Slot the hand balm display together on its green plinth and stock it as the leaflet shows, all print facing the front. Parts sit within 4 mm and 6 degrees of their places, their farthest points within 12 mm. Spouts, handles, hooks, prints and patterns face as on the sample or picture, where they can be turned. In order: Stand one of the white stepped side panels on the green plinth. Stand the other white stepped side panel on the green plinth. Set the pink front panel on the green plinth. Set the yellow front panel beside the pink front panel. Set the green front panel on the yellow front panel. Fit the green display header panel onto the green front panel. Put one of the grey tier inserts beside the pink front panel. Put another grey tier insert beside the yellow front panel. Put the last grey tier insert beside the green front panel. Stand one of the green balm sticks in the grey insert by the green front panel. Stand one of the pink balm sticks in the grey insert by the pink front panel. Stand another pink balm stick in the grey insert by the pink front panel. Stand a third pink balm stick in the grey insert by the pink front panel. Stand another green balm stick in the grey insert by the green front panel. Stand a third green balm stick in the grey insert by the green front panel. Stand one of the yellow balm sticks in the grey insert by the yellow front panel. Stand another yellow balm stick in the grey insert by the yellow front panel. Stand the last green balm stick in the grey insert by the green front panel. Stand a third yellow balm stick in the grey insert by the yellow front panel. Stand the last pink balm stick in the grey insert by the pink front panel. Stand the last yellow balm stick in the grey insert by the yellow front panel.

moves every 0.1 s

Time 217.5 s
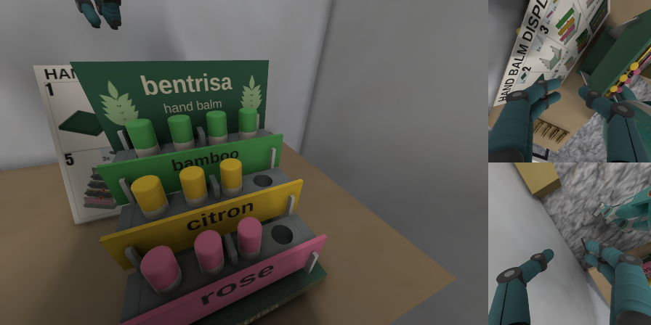C534 R601489189500600500401500513048t500467645i512532646m488532647e585445118 L454489325498600501575502434026t500522645i512479646m488479647e385441302 E543533

hold
hold
hold
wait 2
L503492499t500508500i500493500m500493500
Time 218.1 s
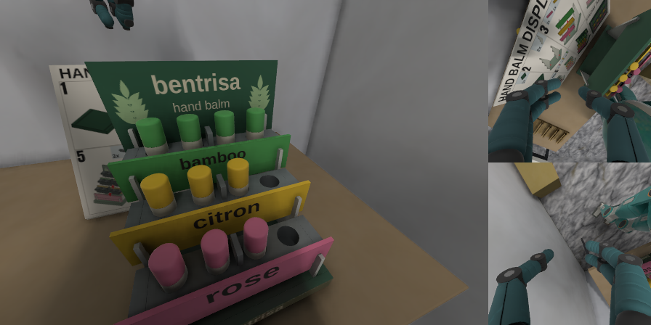C534 R600489187500600500401500515048t500467645i512532646m488532647e583445116 L456489326498600501574502433026t500522645i512479646m488479647e386441305 E544533

L507484500t500511500i500489500m500489500
L513486508
L517493518
L519499535500499500500
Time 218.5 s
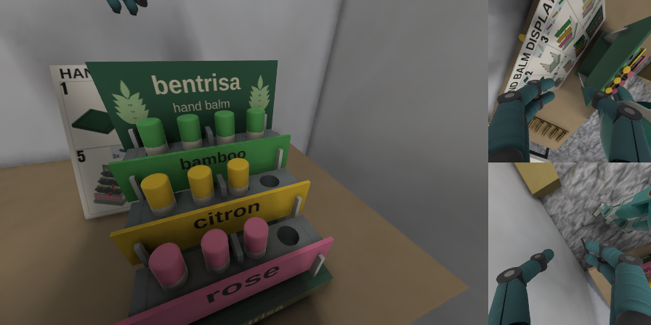C534 R600489187500600500401500515048t500467645i512532646m488532647e583445116 L461484330498600500574501433047t500532645i512469646m488469647e392441310 E544533

L520504550500498500500
L521505557500497500500
L522504559500496500500
L522507559501496500500
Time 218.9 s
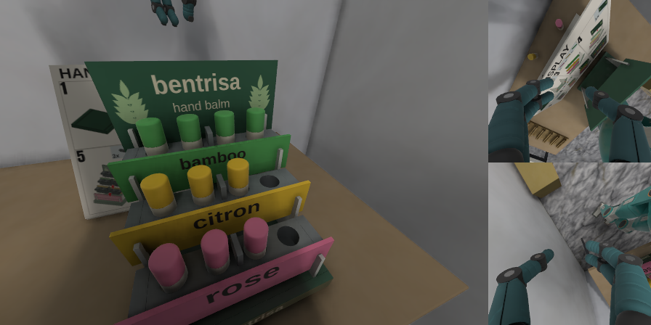C534 R600489187500600500401500515048t500467645i512532646m488532647e583445116 L471485353498600499577501436048t500533645i512468646m488468647e406442322 E544533

L521512558501495500500e539504521
L519522555501495499500
L516531552501495499500
L513541547501495500500
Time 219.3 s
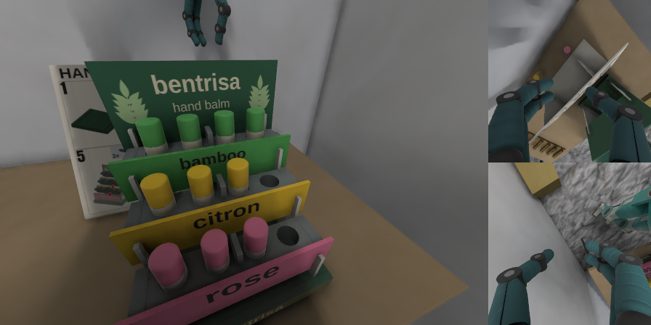C534 R600489187500600500401500515048t500467645i512532646m488532647e583445116 L479494377499600498582500442048t500533645i512468646m488468647e423446331 E544533

L511547538501496500500
L508549523502496500500
L506550507502496500500
L504554499501497499500
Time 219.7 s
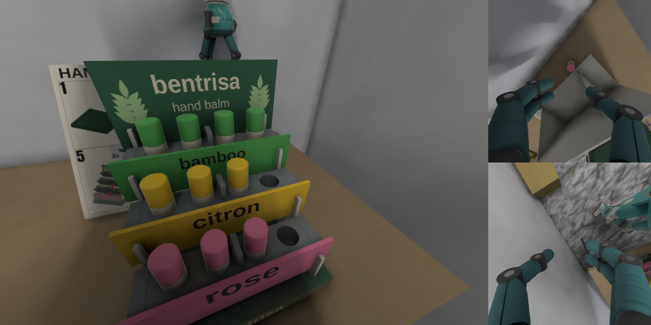C534 R600489187500600500401500515048t500467645i512532646m488532647e583445116 L484515388499600499585500447048t500533645i512468646m488468647e432455334 E544533

L502560496500497499500
L501559496
L500553498
L500541499
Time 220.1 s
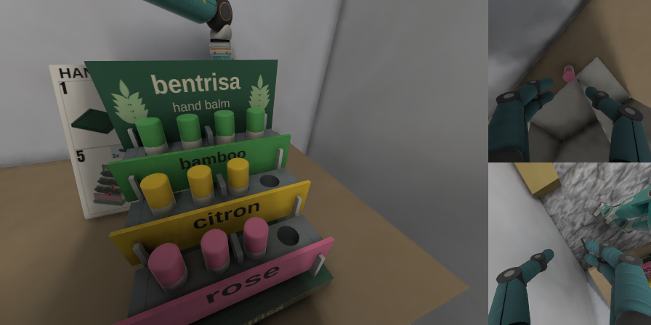C534 R600489187500600500401500515048t500467645i512532646m488532647e583445116 L484541386500600499586500450048t500533645i512468646m488468647e433466336 E544533

L500527500
L500513500
L500504500
hold
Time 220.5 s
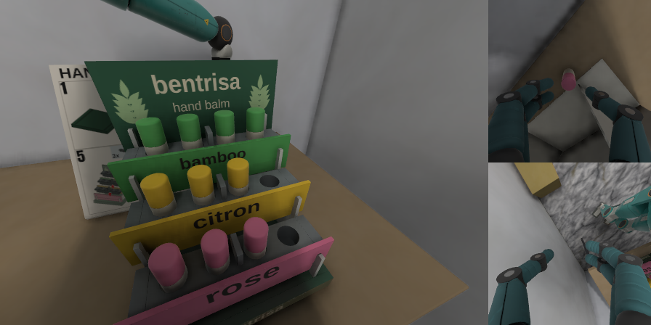C534 R600489187500600500401500515048t500467645i512532646m488532647e583445116 L484548386500600499586500450048t500533645i512468646m488468647e434469336 E544533

hold
L499507500500499500500t500496500i500504500m500504500
L499514499i500505500m500505500
L499520499t500496500m500505500
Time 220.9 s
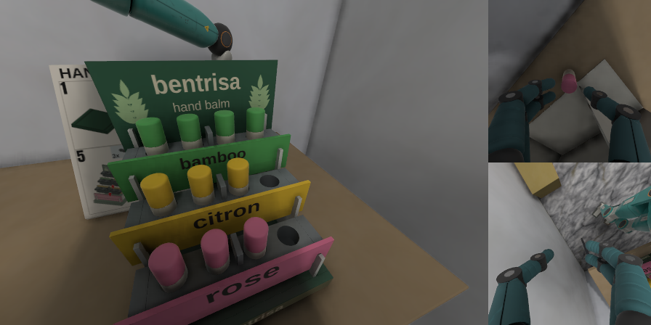C534 R600489187500600500401500515048t500467645i512532646m488532647e583445116 L484551386500600499587500450043t500530645i512470646m488471647e434471336 E544533

L499520500t500496500i500505500m500505500
L500513500t500496500i500505500m500505500
L500504500t500496500m500505500
Lt500496500i500504500m500505500
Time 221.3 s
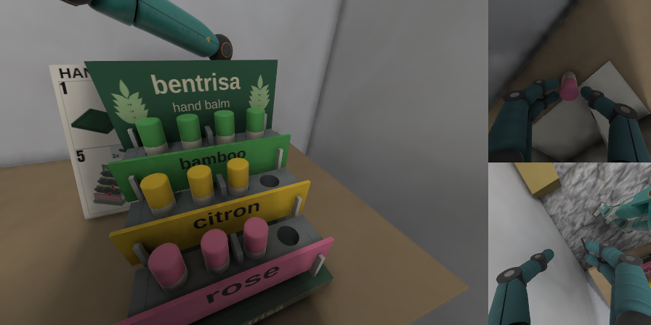C534 R600489187500600500401500515048t500467645i512532646m488532647e583445116 L484557386500600499587499450031t500525645i512476646m488477647e435474336 E544533

Lt500496500i500504500m500505500
Lt500496500i500504500m500505500
Lt500496500i500504500m500505500
Lt500496500i500504500m500505500
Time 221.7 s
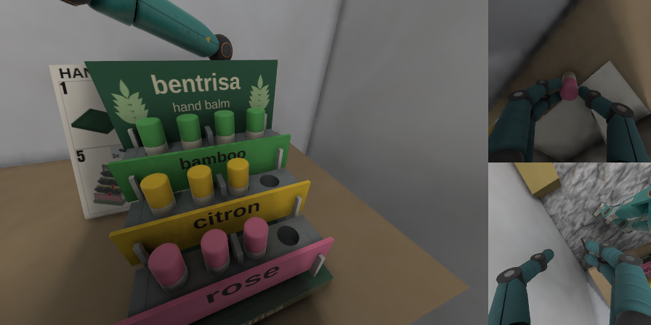C534 R600489187500600500401500515048t500467645i512532646m488532647e583445116 L484557386500600499587500450023t500521645i512481646m488482647e435474336 E544533

L500497500t500501500i500504500m500501500
L500491500t500499500i500499500m500501499
L500481501t500495498i500502499m500504498e498487500
L501469500t500490497i500505498m500507498
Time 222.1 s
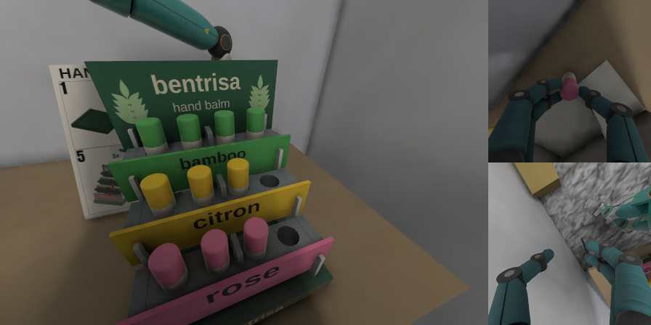C534 R600489187500600500401500515048t500467645i512532646m488532647e583445116 L484551386500600499587500450021t500520645i512482646m488483646e434471336 E544533

L501457499500499500500t500490497i500507498m500508498
L500446499500498500500
L500438499500497500500t500491497i500507498m500508497
L500435498500496501500
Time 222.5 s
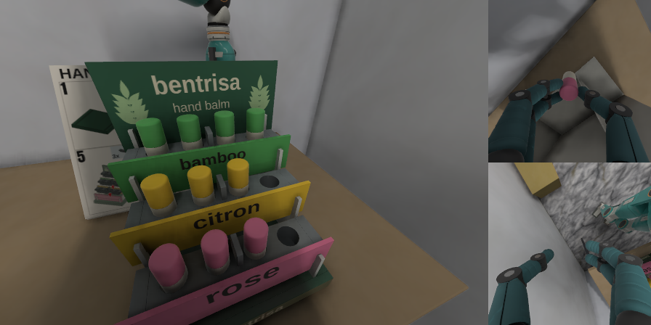C534 R600489187500600500401500515048t500467645i512532646m488532647e583445116 L484530386500600500588500453020t500519645i512482646m488483647e430460335 E544533

L500436498499495501500t500490497i500507498m500509497
L500435498499494500500
L500435495500492500500
L501435492500491500500
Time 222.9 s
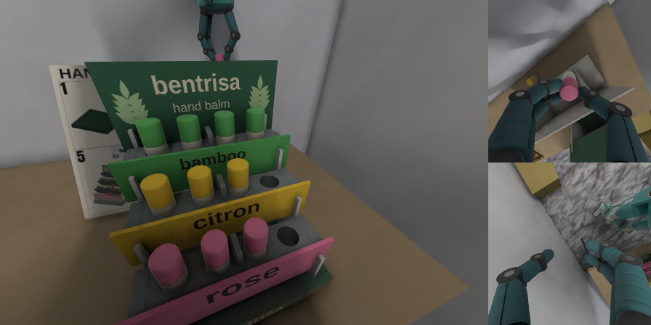C534 R600489187500600500401500515048t500467645i512532646m488532647e583445116 L484501384500600500592500462020t500519645i512482646m488483647e430450333 E544533

L503441484500491501500e502477494
L508450471500490501500e498477493
L513464457500490500500
L517481446499489500500
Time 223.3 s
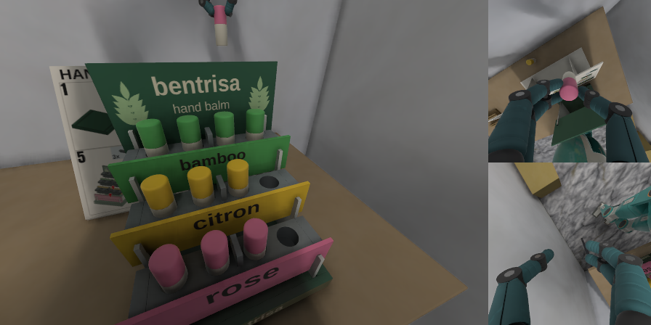C534 R600490187500600500401500515048t500467645i512532646m488532647e583445116 L488478369500600501598501478020t500519645i512482646m488483647e428441330 E544533

L519494440499488501500
L520498438499488500500
L521499437499489500500
L521501437499489500500e505491498
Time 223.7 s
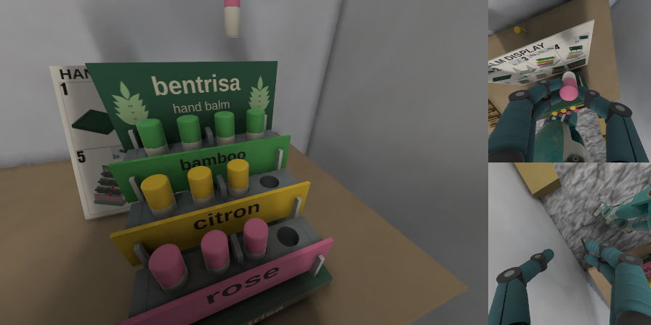C534 R600490187500600500401500515048t500467645i512532646m488532647e583445116 L495477345499600501600502493020t500519645i512482646m488483647e426439329 E544533

L522503436499488500500
L521503436499488500500
L521505437499489500500
L521507437499489500500
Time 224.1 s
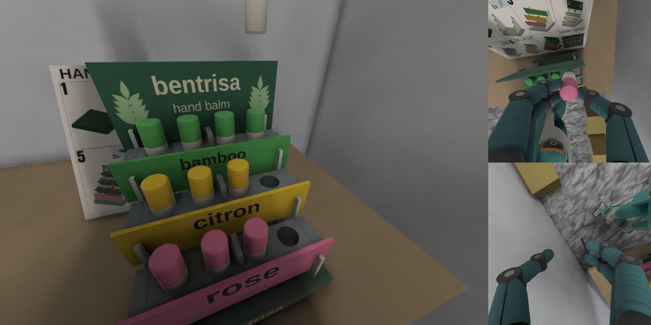C534 R600489187500600500401500515048t500467645i512532646m488532647e583445116 L505479314498600502599502513020t500519645i512482646m488483647e433435329 E544533

L520515440499490500500e531491500
L519526444499490500500
L516539453499491500500
L513550463499492499500
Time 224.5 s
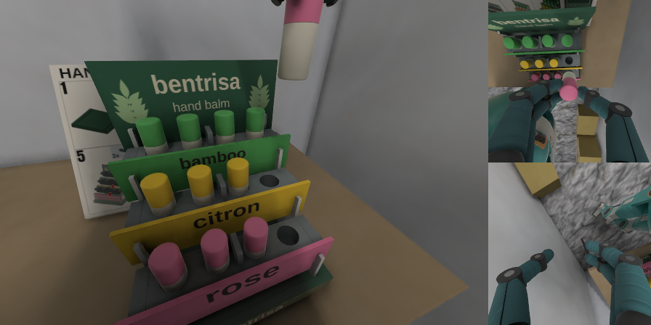C534 R600489187500600500401500515048t500467645i512532646m488532647e583445116 L512489294498600502597502525020t500519645i512482646m488483647e448433329 E544533

L509557473499493499500
L506562480499495500500e527523505
L504562486499496500500e523526505
L503559491e520530505
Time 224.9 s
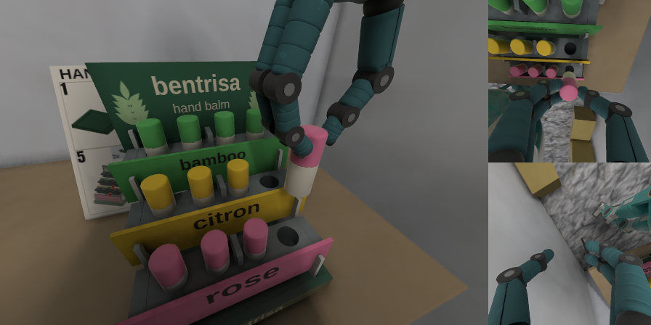C534 R600489187500600500401500515048t500467645i512532646m488532647e583445116 L515519284498600501594502534020t500519645i512482646m488483647e460443331 E544533

L501550495e515529505
L500536498e509521503
L500520499500499499500
L500507500
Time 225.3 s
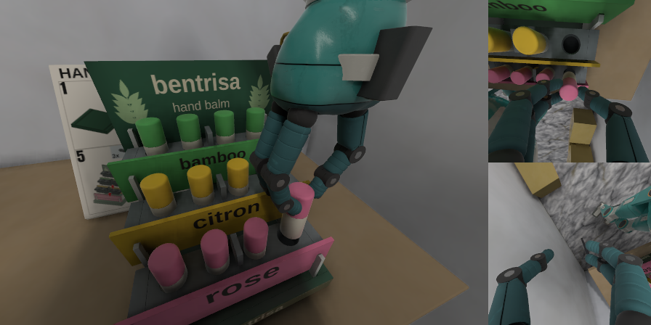C534 R600489187500600500401500515048t500467645i512532646m488532647e583445116 L516532283499600501594501535020t500519645i512482646m488483647e465452332 E544533

L500502500500500500500
L500500500
hold
L500502501
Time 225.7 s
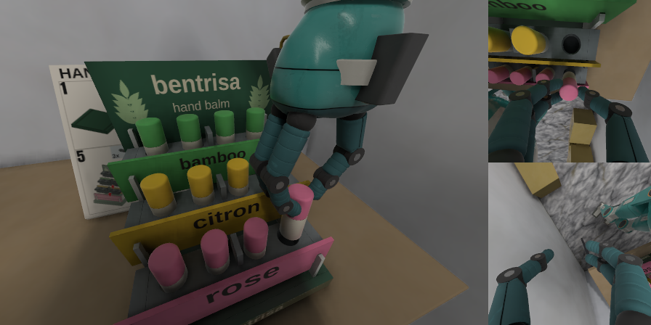C534 R600489187500600500401500515048t500467645i512532646m488532647e583445116 L516533283498600501594501534020t500519645i512482646m488483647e465453332 E544533

L499507501501501499500
L499512501
L500516501
L500518501
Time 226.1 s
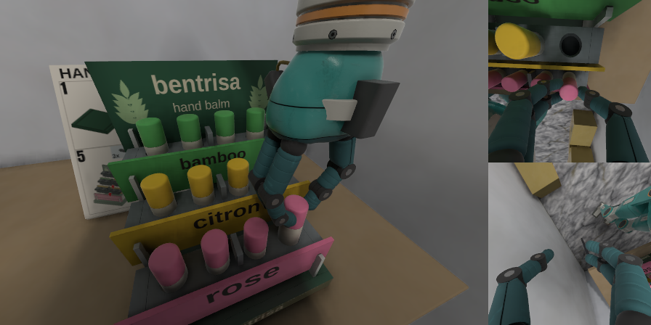C534 R600489187500600500401500515048t500467645i512532646m488532647e583445116 L516539284499600502594500534020t500519645i512482646m488483647e466456333 E544533

L500517500
L500512500
hold
hold
Lt500492497i500506498m500506498
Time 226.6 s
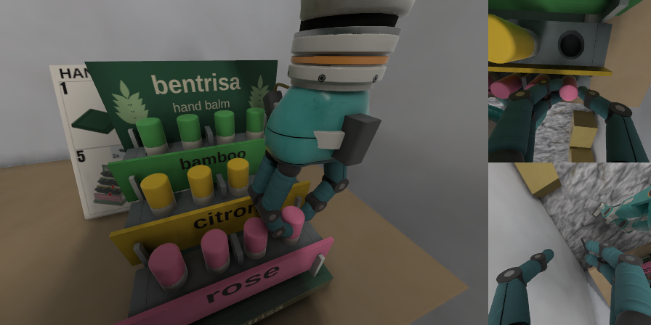C534 R600489187500600500401500515048t500467645i512532646m488532647e583445116 L516543284499600502594500534020t500519645i512482646m488483647e467459333 E544533

L500500500t500497499i500502499m500502499
L500499500t500501500i500499500m500499500
L500498500t500502500i500498500m500498500
L500495500t500503500i500497500m500497500
L500490500t500504500i500496500m500496500
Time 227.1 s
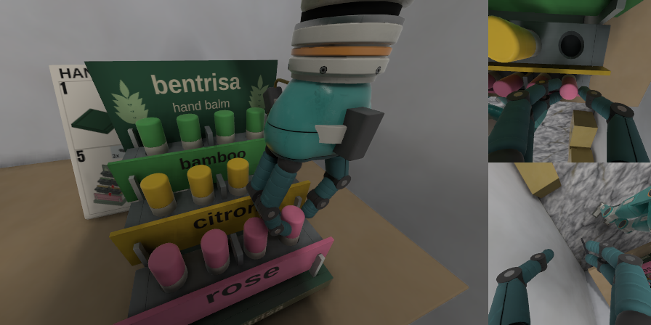C534 R600489187500600500401500515048t500467645i512532646m488532647e583445116 L515542284499600502594500534025t500522645i512480646m488481647e466459333 E544533

L500485500t500511500i500488500m500487500
L500479500
L499468501500499500500
L498457502500498500500e488470497
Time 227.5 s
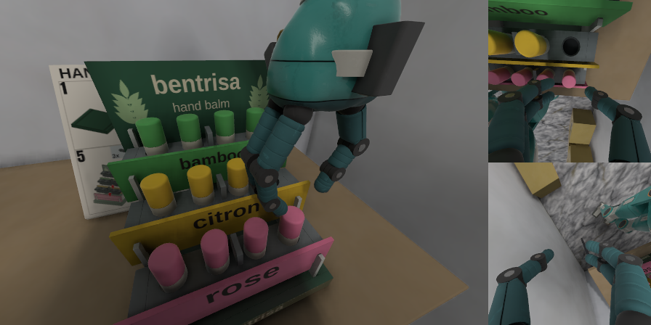C534 R600489187500600500401500515048t500467645i512532646m488532647e583445116 L515529284500600502594500535047t500532646i512469646m488469647e464453333 E544533

L495448507500494500500e479465496
L491443512500489500500e470467496
L483444520500484500500e459472496
L477449528499479501500e450478495
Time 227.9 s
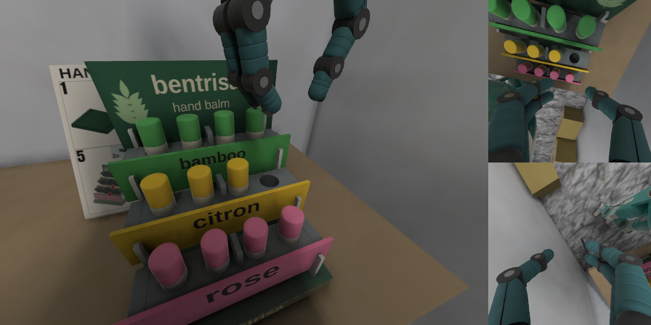C534 R600489187500600500401500515048t500467645i512532646m488532647e583445116 L509505291500600502585499552048t500533645i512468646m488468647e451438331 E544533

L471461537499475501500e443487494
L466472543500471500500
L462483547500467500500
L462487549500465500500
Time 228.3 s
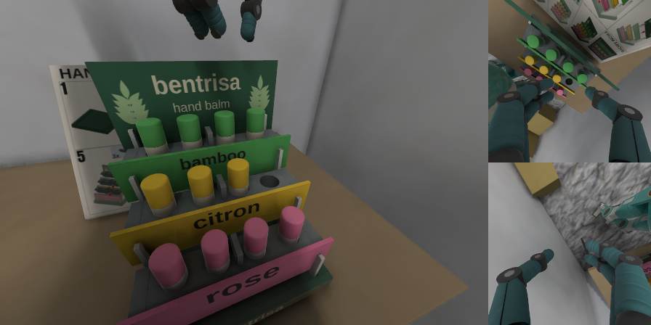C534 R600489187500600500401500515048t500467645i512532646m488532647e583445116 L494493310500600501553499585048t500533645i512468646m488468647e424436327 E544533

L462491551500463500500
L462492551500461500500
L463492551500461500500
L463492552501460500500
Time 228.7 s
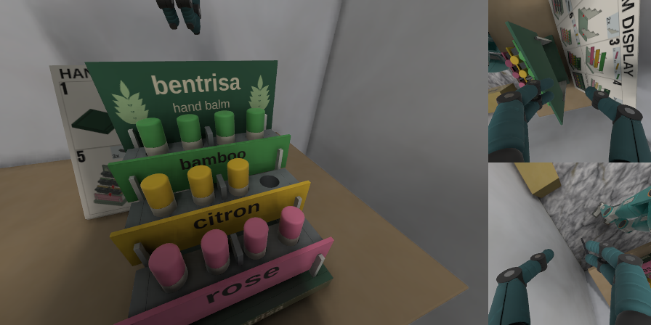C534 R600489187500600500401500515048t500467645i512532646m488532647e583445116 L477490332501600500496500600048t500533645i512468646m488468647e405439320 E544533

L463494551501460500500
L462495551501460500500
L461497550501463500500
L460500550501464500500
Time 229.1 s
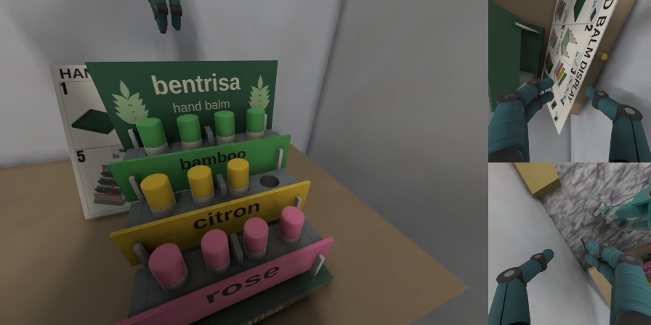C534 R600489187500600500401500515048t500467645i512532646m488532647e583445116 L460488355501600501440500580048t500533645i512468646m488468647e397441315 E544533

L461508547501467500500
L462518543501470500500
L467533537501474500500
L474545530501478500500
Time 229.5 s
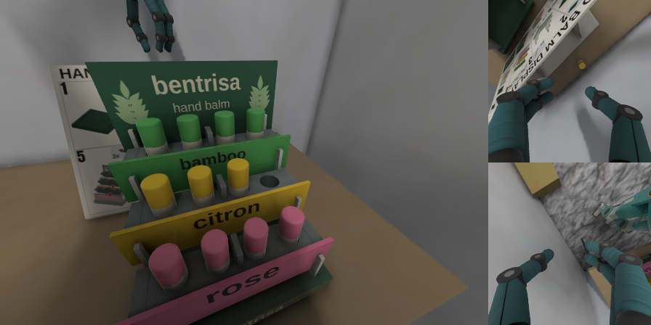C534 R600489187500600500401500515048t500467645i512532646m488532647e583445116 L445498372501600501411500546048t500533645i512468646m488468647e395443315 E544533

L480554523501483500500
L485560518501487500500
L490562513501493500500
L493562509501497500500e511508510
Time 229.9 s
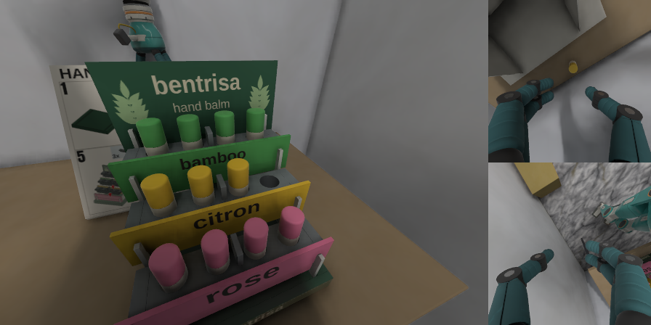C534 R600489187500600500401500515048t500467645i512532646m488532647e583445116 L439522379501600502405500531048t500533645i512468646m488468647e397447318 E544533

L495559505e513508512
L497553503
L498542501
L499527501
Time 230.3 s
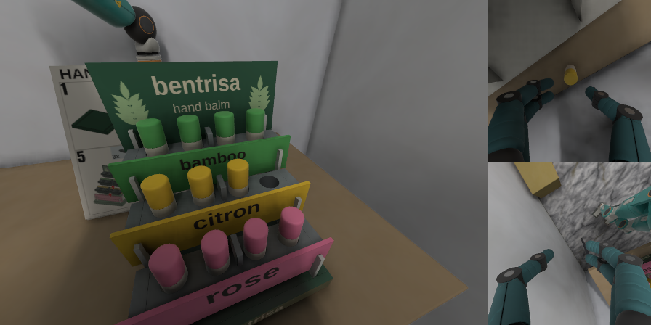C534 R600490187500600500401500515048t500467645i512532646m488532647e583445116 L437546381501600502405500531048t500533645i512468646m488468647e403451323 E544533

L500513500
hold
hold
hold
L500507499t500496500i500504500m500505500
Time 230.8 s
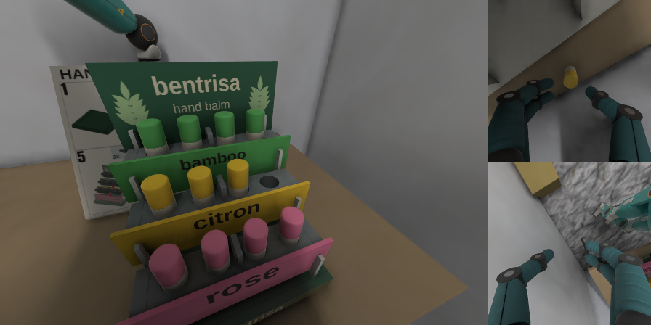C534 R600490187500600500401500515048t500467645i512532646m488532647e583445116 L437548381501600503405500531048t500533645i512468646m488468647e404453324 E544533

L499514499t500495500i500505500
L499520499t500495500m500505500
L499521500t500495500i500505500m500505500
L500514500t500495500i500505500m500505500
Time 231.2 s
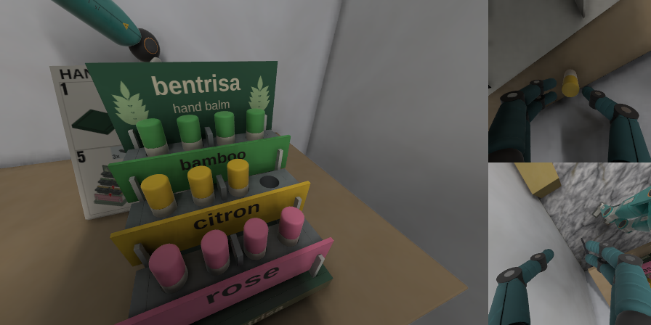C534 R600490187500600500401500515048t500467645i512532646m488532647e583445116 L437556381501600503405500531037t500527645i512473646m488473647e406456325 E544533

Lt500495500i500505500m500505500
Lt500495500i500505500m500505500
Lt500495500i500505500m500505500
Lt500495500i500505500m500505500
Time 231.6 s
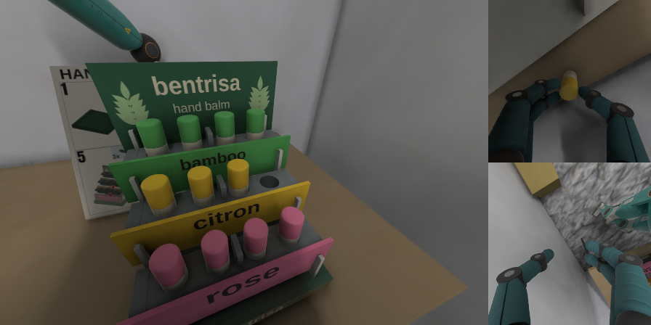C534 R600490187500600500401500515048t500467645i512532646m488532647e583445116 L437557381501600503405500531025t500521645i512479646m488479647e406456326 E544533

Lt500495500i500505500m500505500
L500497500t500499500i500501500m500501500
L500492500t500495498i500503499m500503499
L500481500t500491496i500506497m500506497
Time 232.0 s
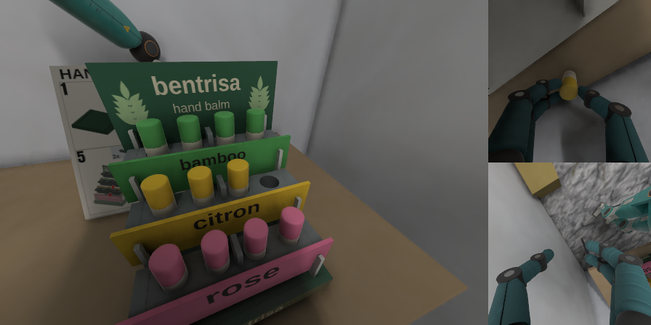C534 R600490187500600500401500515048t500467645i512532646m488532647e583445116 L437556381501600503405500531022t500520646i512481647m488481647e406455325 E544533

L500469500t500488495i500508497m500509497
L501456499500502500500
L501444498500505500500i500509497
L502437497499509500500
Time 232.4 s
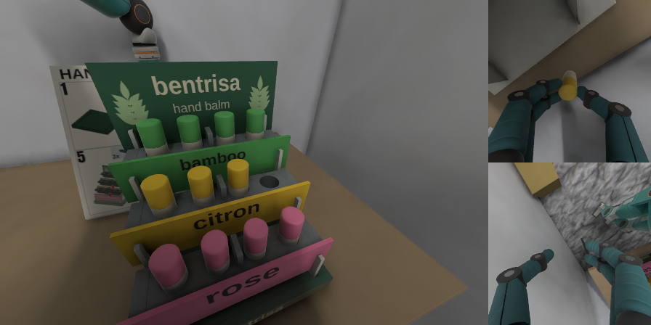C534 R600490187500600500401500515048t500467645i512532646m488532647e583445116 L437540380501600503406500533020t500518645i512481646m488482647e400449320 E544533

L503435496499514500500
L504435494500518500500
L505436491500521500500
L507436487499524501500
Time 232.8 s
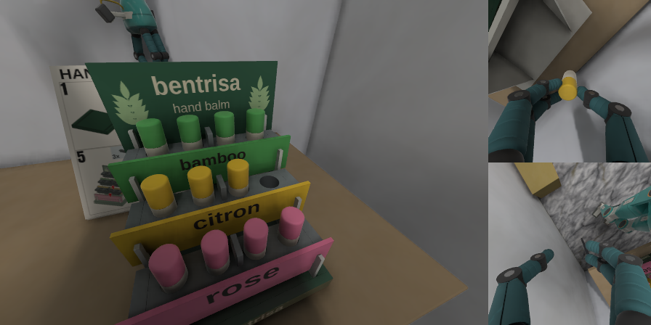C534 R600490187500600500401500515048t500467645i512532646m488532647e583445116 L439508377502600503418500557020t500518645i512481646m488482647e395444315 E544533

L510437483499526501500
L516443477500529500500
L523449469500532500500
L530462461499533500500
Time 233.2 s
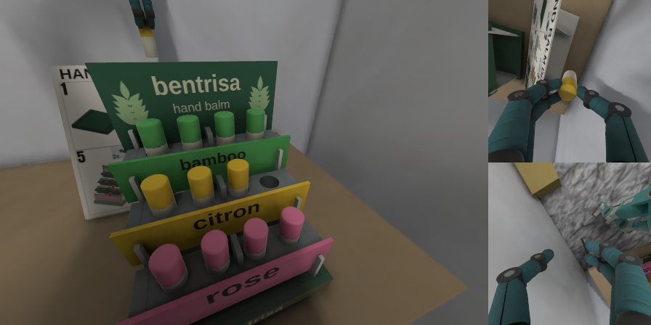C534 R600490187500600500401500515048t500467645i512532646m488532647e583445116 L444485369503600502445500584020t500518645i512481646m488482647e394442313 E544533

L538478454499534500500
L543491451499535500500
L544497450499535500500
L544500450499536500500
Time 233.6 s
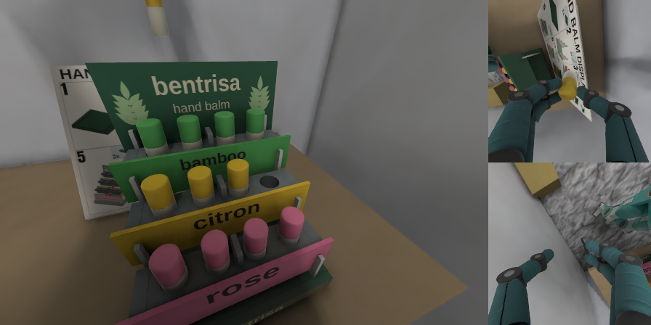C534 R600490187500600500401500515048t500467645i512532646m488532647e583445116 L463476346502600500502500600020t500518645i512481646m488482647e397440315 E544533

L544502449499536499500e520491509
L544504449499535499500
L545504447499535499500
L544507449499532500500
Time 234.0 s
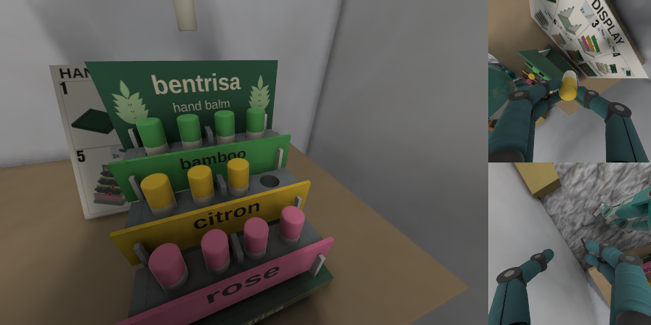C534 R600489187500600500401500515048t500467645i512532646m488532647e583445116 L482477324502600499553500585020t500518645i512481646m488482647e408436321 E544533

L544509452499529500500
L543517455499527500500
L541527459499524499500e548495512
L535540468499521499500
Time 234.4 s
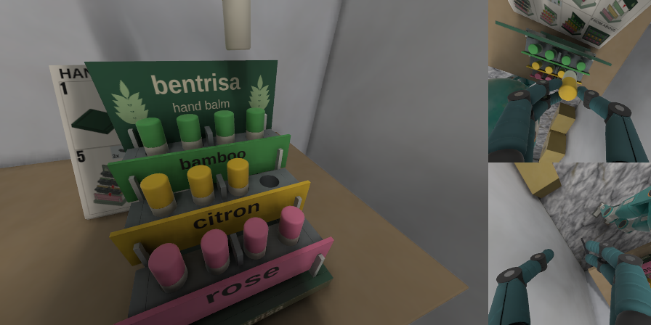C534 R600489187500600500401500515048t500467645i512532646m488532647e583445116 L500485304500600498583501555020t500518645i512481646m488482647e429433327 E544533

L526553481499518499500
L518561491499513499500
L511561497500509499500
L505552498500505500500e515520507
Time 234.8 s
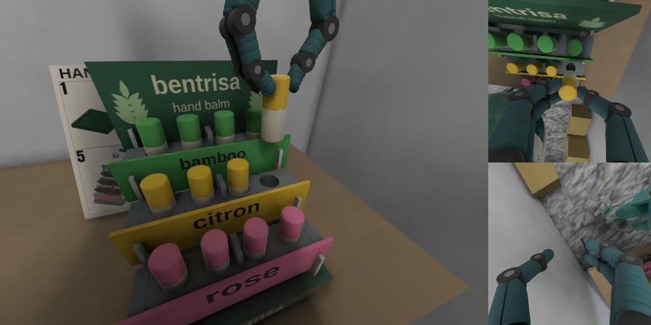C534 R600489187500600500401500515048t500467645i512532646m488532647e583445116 L509510298500600497593501536020t500518645i512481646m488482647e443442332 E544533

L502536499500502499500
L501521500
L500509500
hold
